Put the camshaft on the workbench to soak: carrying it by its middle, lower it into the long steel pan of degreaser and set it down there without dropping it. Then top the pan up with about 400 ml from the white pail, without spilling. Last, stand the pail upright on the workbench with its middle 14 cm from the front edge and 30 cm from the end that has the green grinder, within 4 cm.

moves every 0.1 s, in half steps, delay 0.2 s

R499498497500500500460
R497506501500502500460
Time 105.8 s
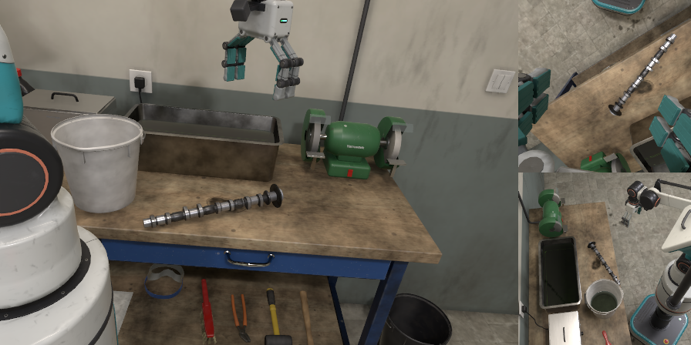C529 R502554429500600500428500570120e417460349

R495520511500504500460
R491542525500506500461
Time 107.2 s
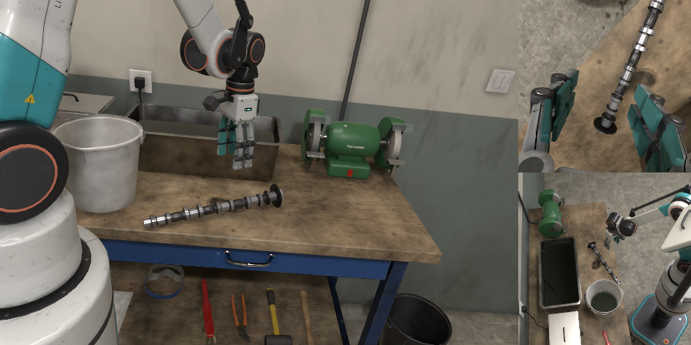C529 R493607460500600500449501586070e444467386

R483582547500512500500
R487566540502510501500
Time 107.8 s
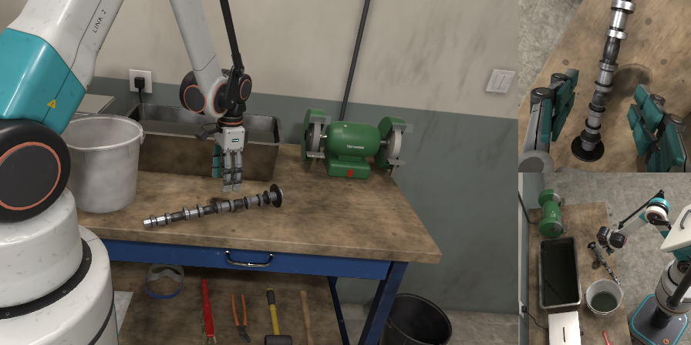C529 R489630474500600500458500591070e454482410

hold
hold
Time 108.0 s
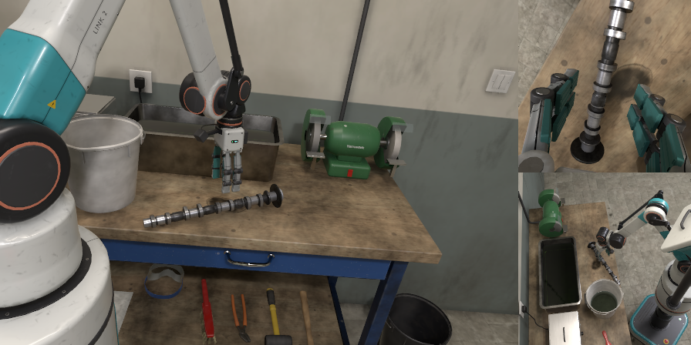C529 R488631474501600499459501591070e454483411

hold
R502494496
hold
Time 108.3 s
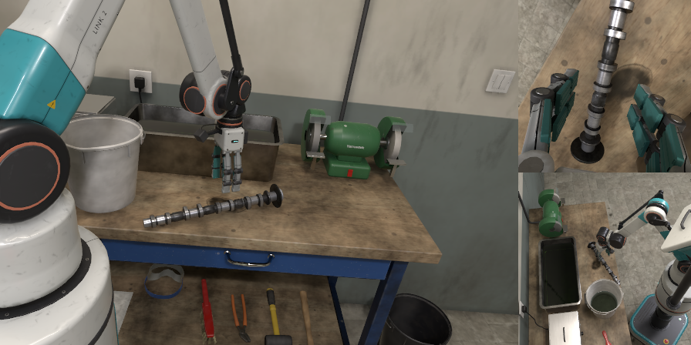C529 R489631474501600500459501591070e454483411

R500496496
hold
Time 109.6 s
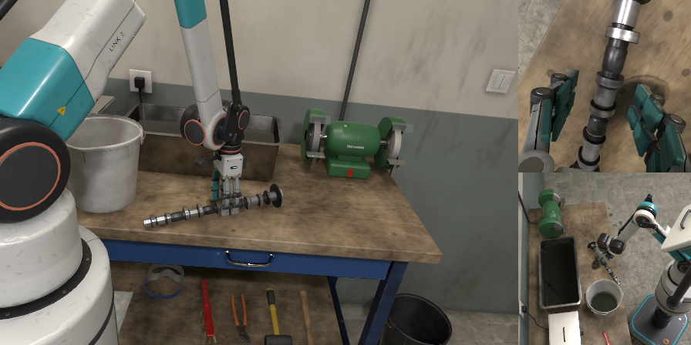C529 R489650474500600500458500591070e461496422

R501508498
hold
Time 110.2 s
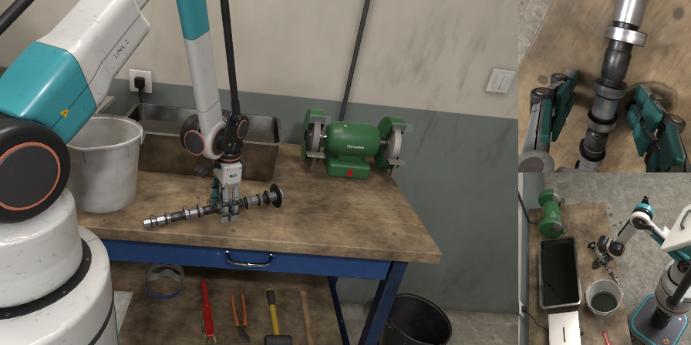C529 R489655474500600500458500591070e462500425

R501498498500502500460
R502498496500500500466
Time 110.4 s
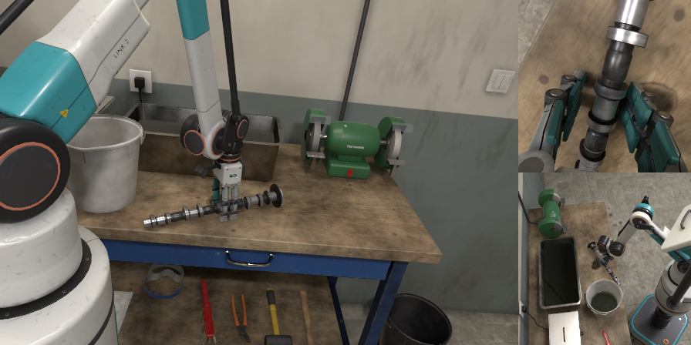C529 R489655474500600500457500590040e462500425

hold
hold
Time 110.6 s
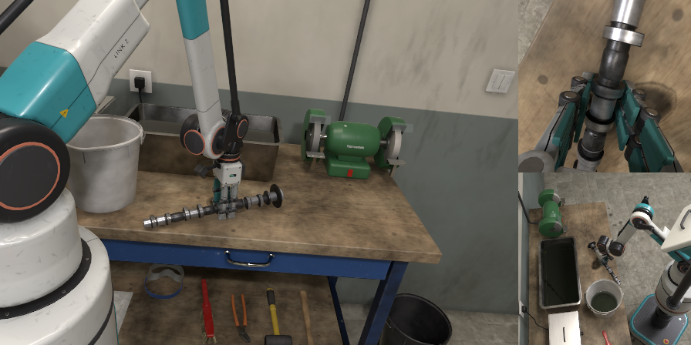C529 R489655474500600500458500591034e462500425

hold
R502494496
R502488496
R501470498
R502448501
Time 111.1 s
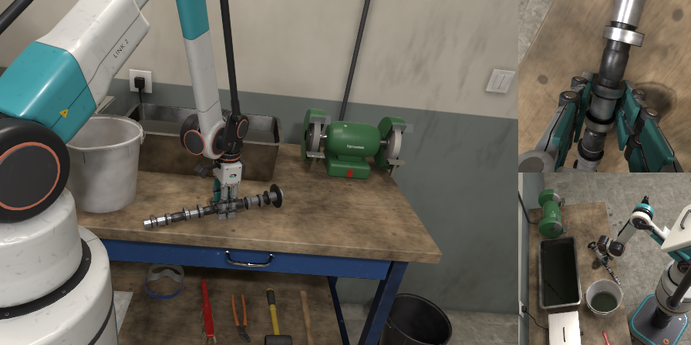C529 R489655474500600500458500591034e462499425

R503424508500502500500
R505398518500504500500
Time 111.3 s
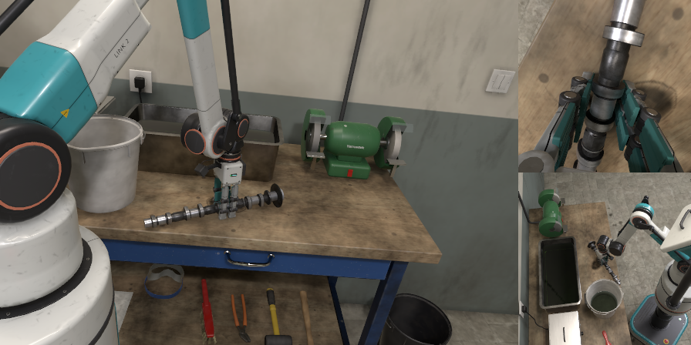C529 R489653474500600500457500590034e462498424

R508390532501504498500
R512398542501504498500
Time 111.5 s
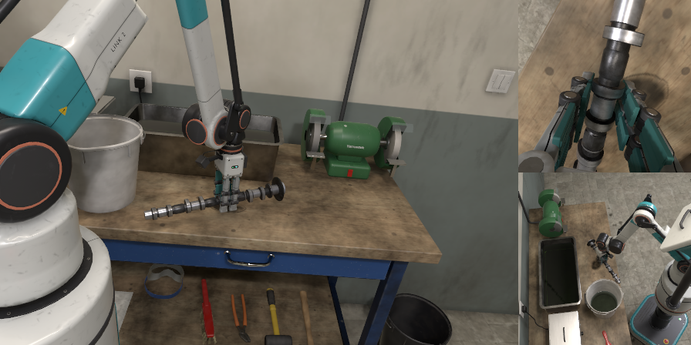C529 R490649475500600500458500591034e460493421

R511406553501506498500
R509410563500506500500
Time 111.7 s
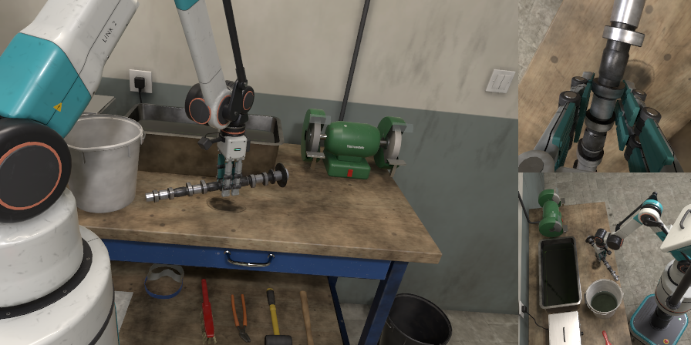C529 R490635479500600499460500592033e456487415

R506418570503508499500
R503426576503508499500
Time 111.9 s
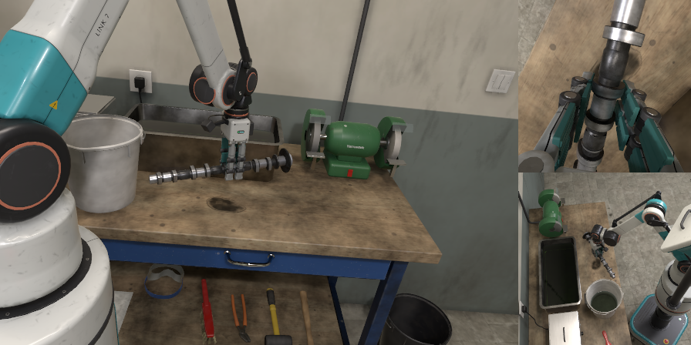C529 R492626485500600499462501593033e454484412

R496438583501510498500
R486450590500510500500
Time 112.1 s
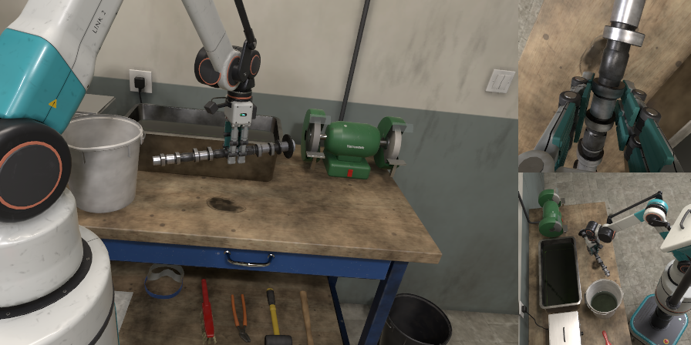C529 R493617493500600499465501594033e452482412

R476462594503510499500
R469472595503512499500
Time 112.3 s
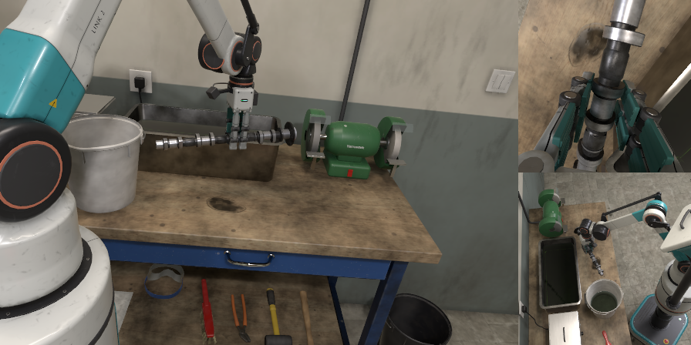C529 R492611502500600499469501595033e451483414

R461482592503514499500
R456488590502514501500
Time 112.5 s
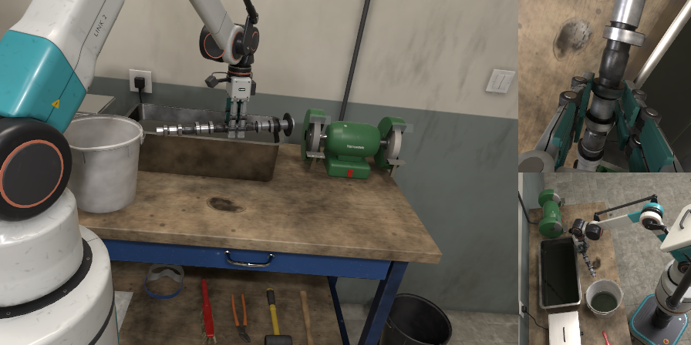C529 R490608513500600499474501596033e450486418

R448490588502516501500
R445492585502516501500
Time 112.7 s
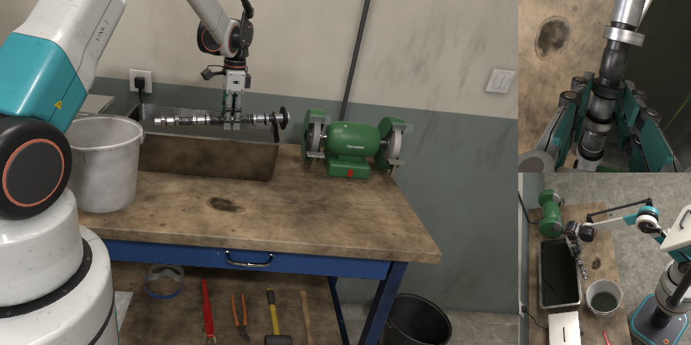C529 R486607524500600499480501598033e448491423

R448496578502516501500
R452498568500514500500
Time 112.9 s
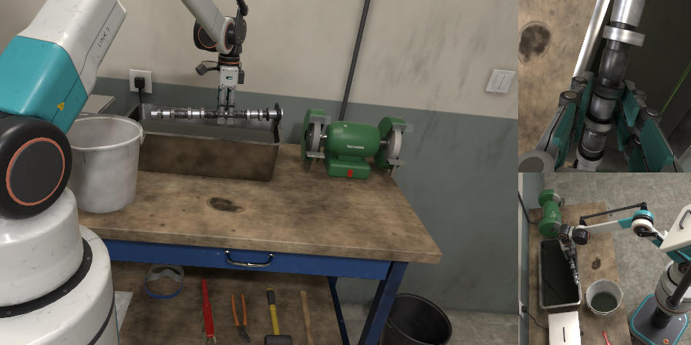C529 R480607534500600499486501599033e447496429

R463496554501512498500
R474494539503508499500
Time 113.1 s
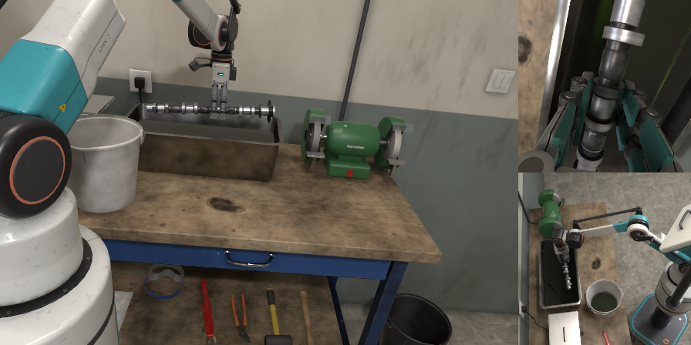C529 R474608543500600499493501600033e445501434

R485490519502504501500
R493488506
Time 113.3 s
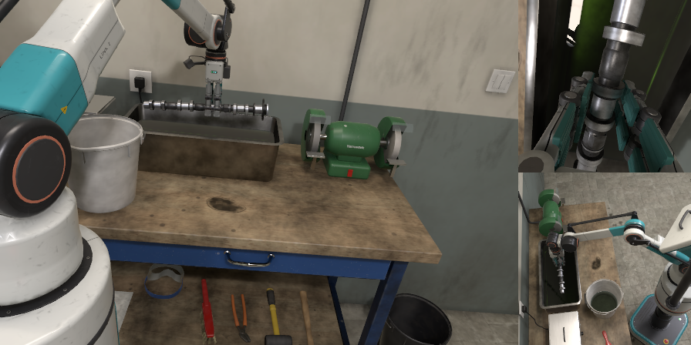C529 R470609550501600499498501600033e443506438

hold
hold
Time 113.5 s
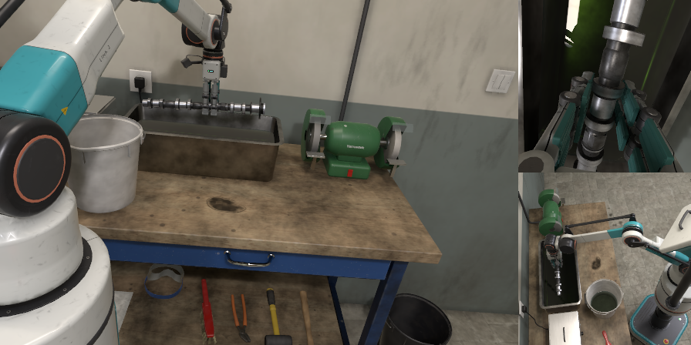C529 R468609553500600499500501600033e442509440

R499498497
R499510497
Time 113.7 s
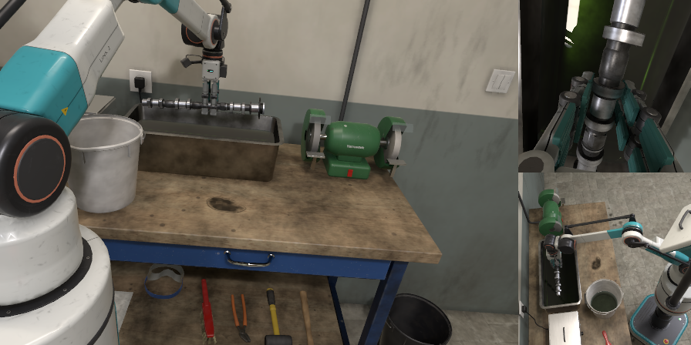C529 R468609553500600500500500600033e442509440

R500528496
R501542494
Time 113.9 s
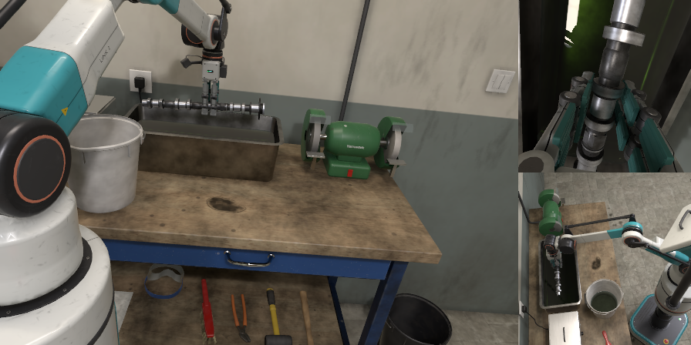C529 R468610553500600500500500600033e442509440

R501556494
R501562494
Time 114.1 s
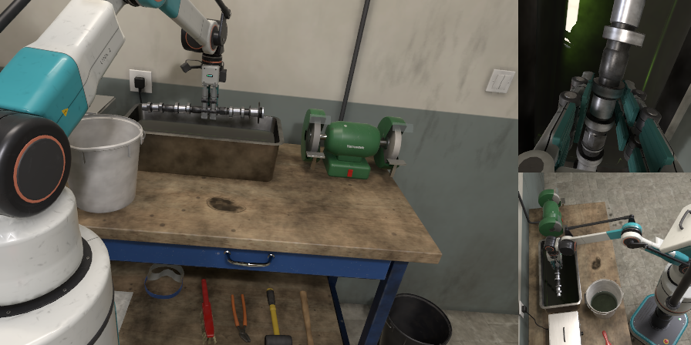C529 R468614553500600500500500600033e442511441

R501560494500498500500
R499552493
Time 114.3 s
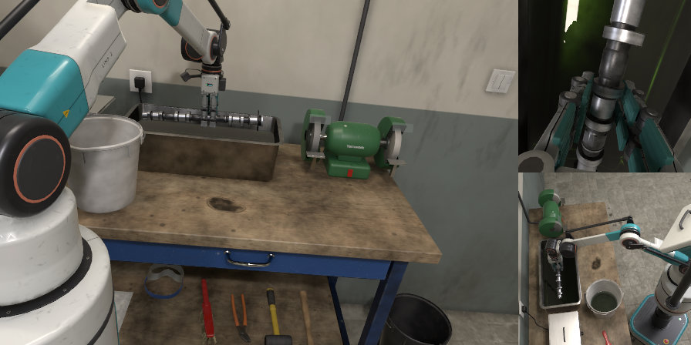C529 R468622553500600500500500600033e443514443

R498544495
R500540496
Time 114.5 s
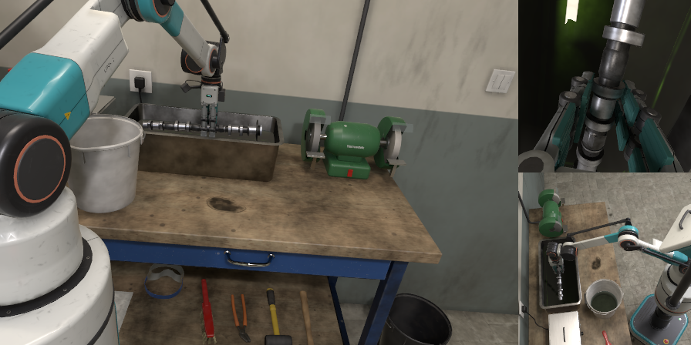C529 R468631553500600500499500600033e443518445

R502540496
R501538498
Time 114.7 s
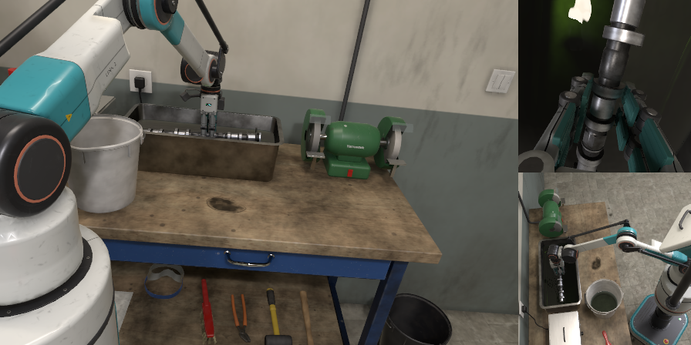C529 R468637552500600500499500600033e444522447

R499534497
R499526497
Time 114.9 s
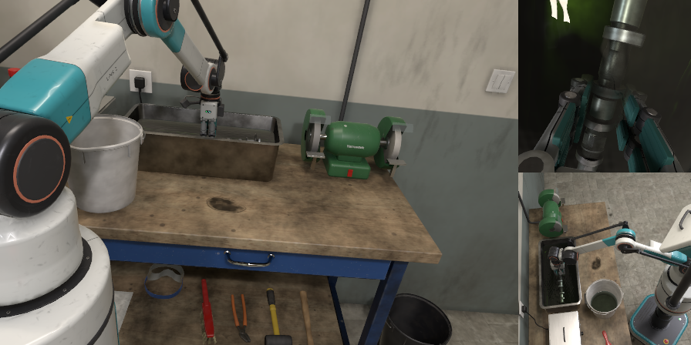C529 R468643552500600500499500600033e444526448

R500518496
R500510496
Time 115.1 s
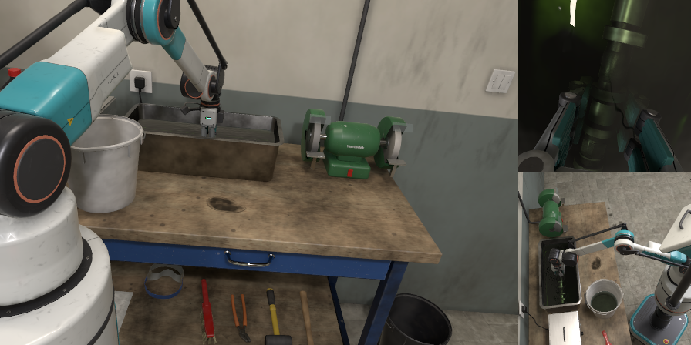C529 R468648552500600500499500600033e444529449

R499504497
R501506498502500501522
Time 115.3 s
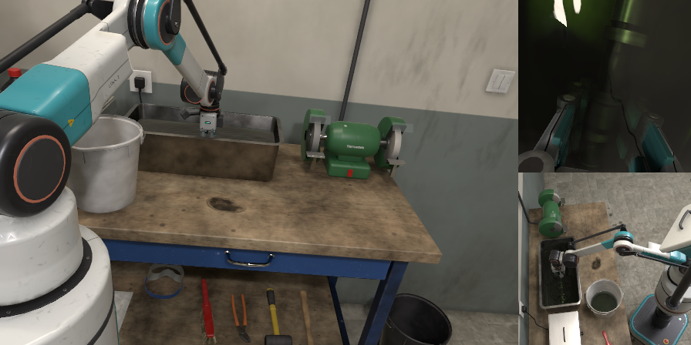C529 R468652552500600500499500600033e444531450

R501502498
R501502498500500500500
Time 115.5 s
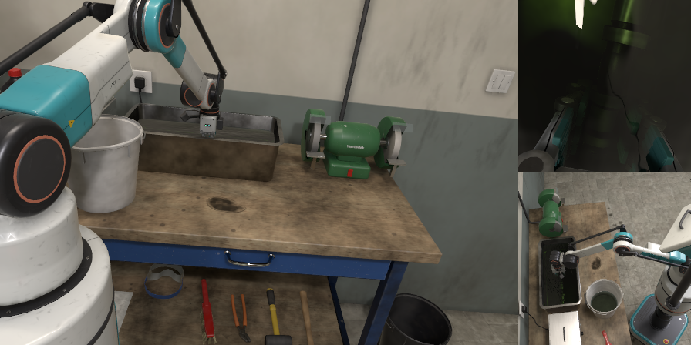C529 R468654552500600500499500600033e444533450

hold
hold
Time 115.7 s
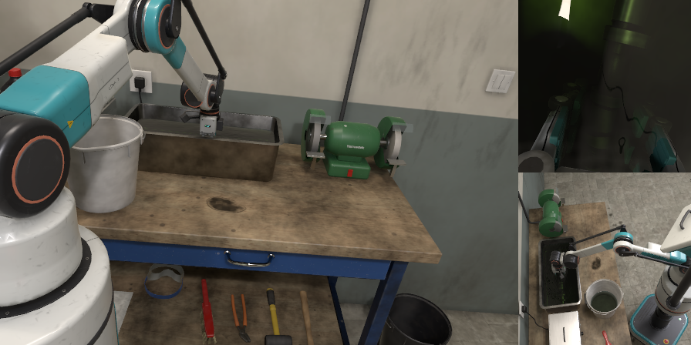C529 R468654552500600500499500600053e445533451

hold
hold
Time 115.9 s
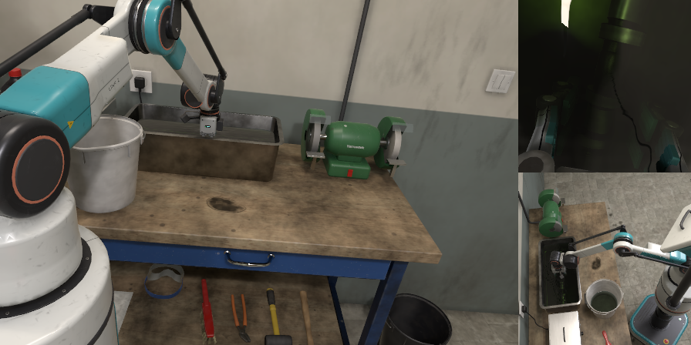C529 R468654552500600500499500600055e445534451

hold
R499480497
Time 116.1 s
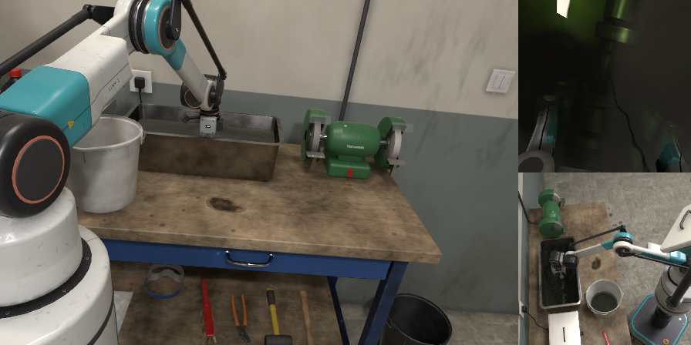C529 R468654552500600500499500600055e445534451

R495460496
R489434491500498500500
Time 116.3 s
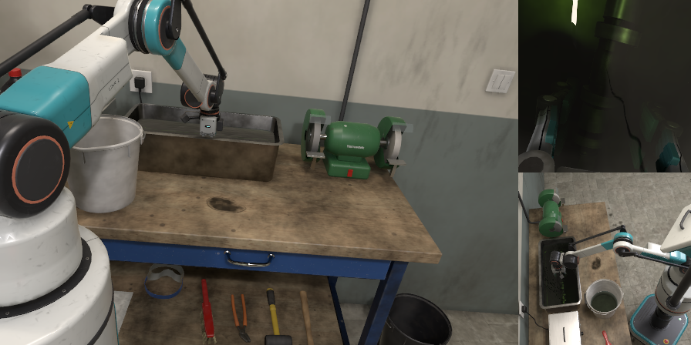C529 R468654552500600500499500600055e445534451

R480412487498496499500
R467402481497494501500
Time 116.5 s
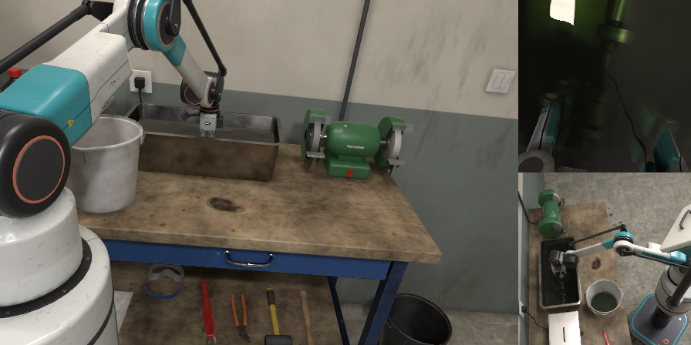C529 R467651552500600500499500600055e444531450

R456402476497490501493
R447408472496488500500
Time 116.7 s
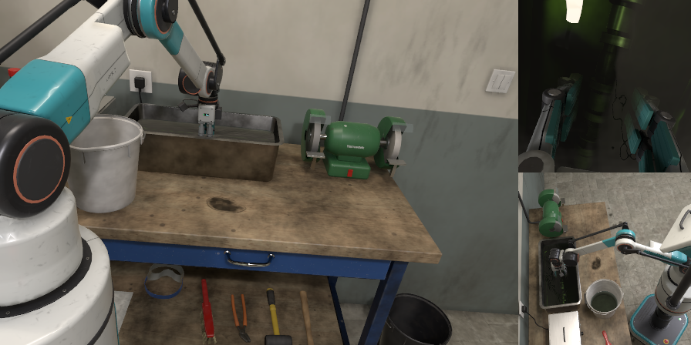C529 R465641551500600499498501600055e443524447

R440414467494488499500
R433420464494486499500
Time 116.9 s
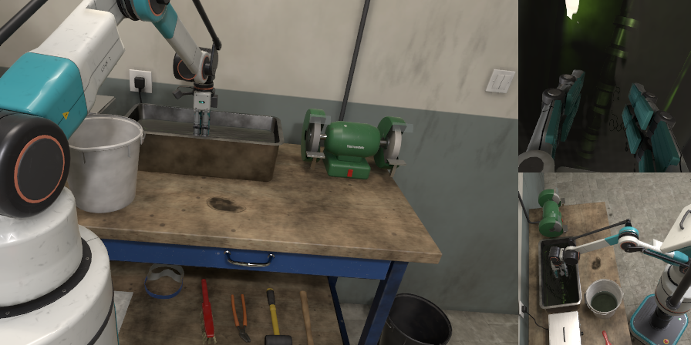C529 R461631549500600498494502600055e440515444

R429426462494484499500
R424434460494482499500
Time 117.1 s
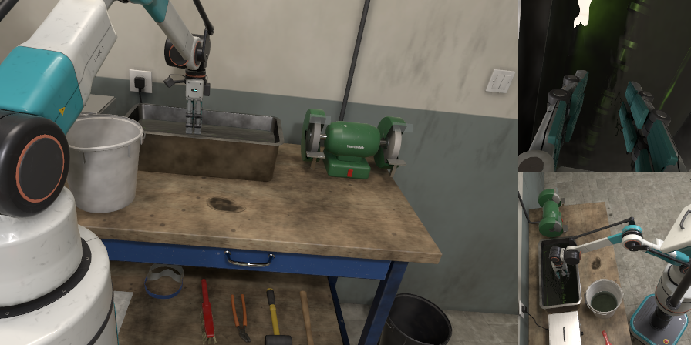C529 R454622545500600496490504599048e436508440

R420440458494482499500
R417446456494482499500
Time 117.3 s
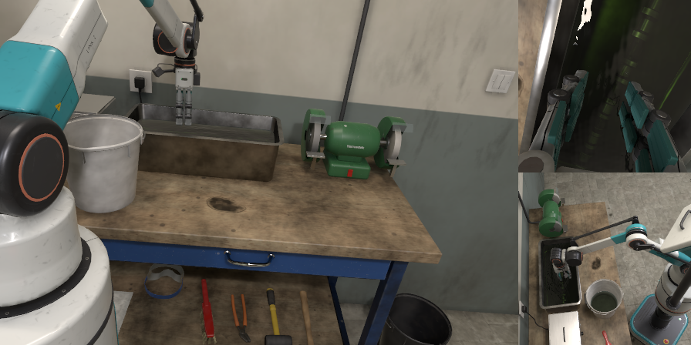C529 R446614541501600494484506598048e432501436

R416450454492480499500
R412458452492480499500
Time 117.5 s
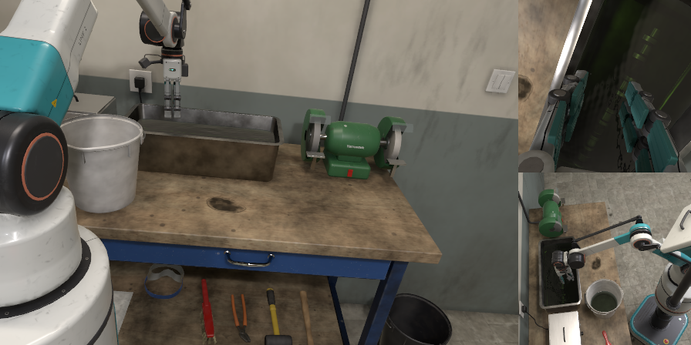C529 R437607537502600492477508597048e428496433

R410464451495480498500
R411470449495482498500
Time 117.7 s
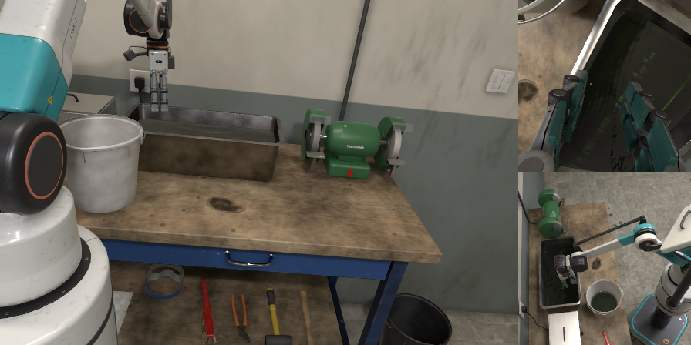C529 R428602532504599489469511595048e424492429

R410476447492482499500
R408482446492482499500
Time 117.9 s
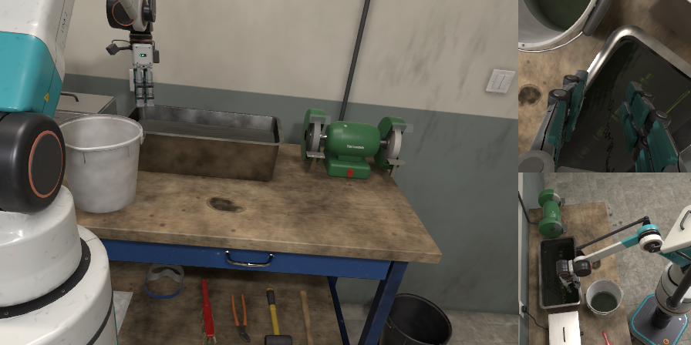C529 R418598527506599488462514592048e419488425

R408488446495482498500
R412492448495482498500
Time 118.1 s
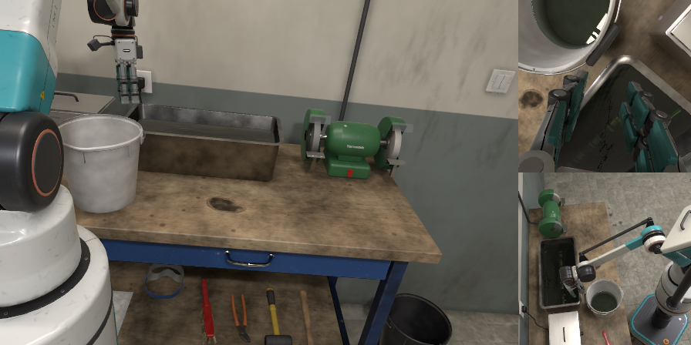C529 R408596522508599486456516588048e415485422

R417494450495484498500
R438496462496488498500
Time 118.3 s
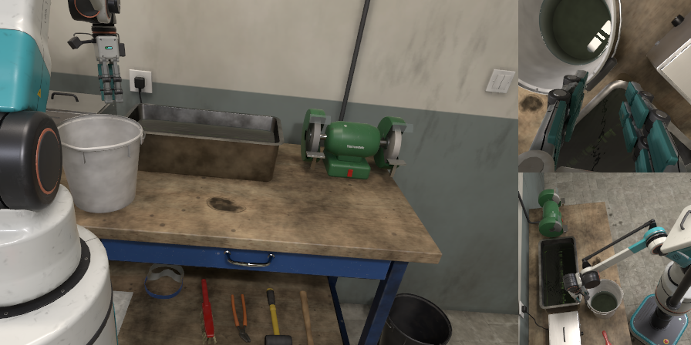C529 R398595516510598484450519585048e411483419

R462498477498492499500
R483498488
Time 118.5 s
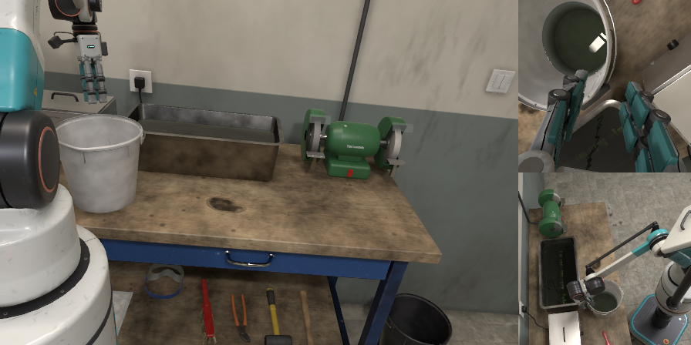C529 R388594511512598483445521581048e407482416

hold
hold
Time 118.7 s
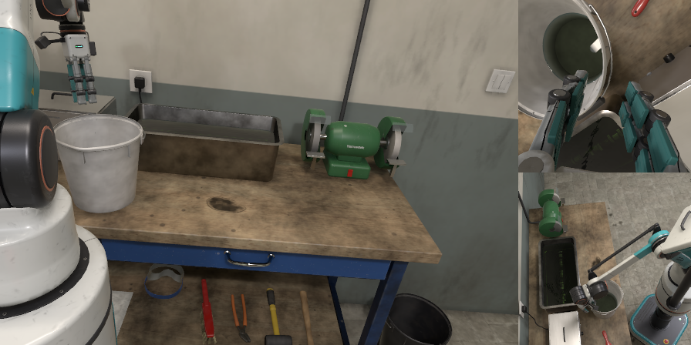C529 R384595508514598483443522579048e405481415

hold
hold
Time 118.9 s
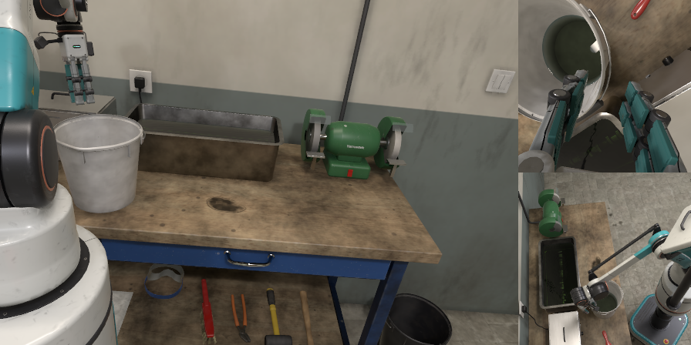C529 R383595508514598483442522579048e405481415

hold
hold
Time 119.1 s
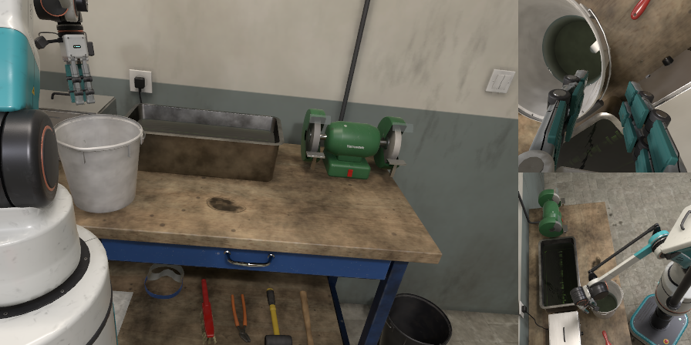C529 R383595508513598483443522579048e405481415

hold
hold
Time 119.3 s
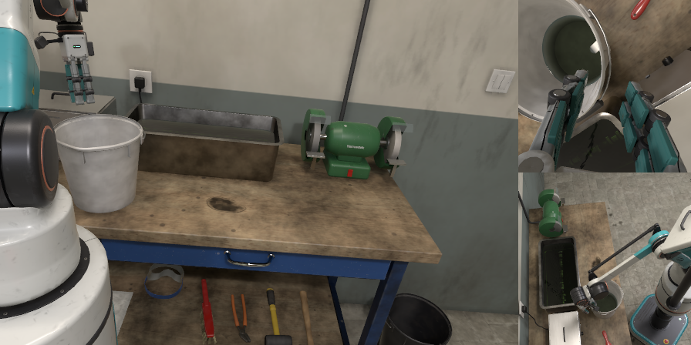C529 R383595508513598482443522579048e405481415

hold
hold
